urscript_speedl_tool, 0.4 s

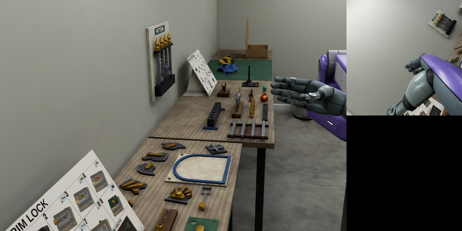R 271 237 878, -93 -17 -32, -30 -10 95, 93, tips 15 -10 122, 21 103 119, 4 105 123, -13 105 119, -28 102 98. Base. Camera 716, -1 32 95, 100 4 0

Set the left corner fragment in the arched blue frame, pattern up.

speedl(in_tool([0.000, 0.000, 0.000, 0.00, 0.00, 0.00]), a=5)
rq_move(14)
set_thumb([0.000, 0.000, 0.000])
set_index([-0.008, 0.000, 0.000])
set_middle([0.000, -0.079, -0.010])
set_ring([0.000, -0.055, 0.004])
set_little([0.001, -0.027, 0.009])
set_base([0.000, 0.000, 0.000])
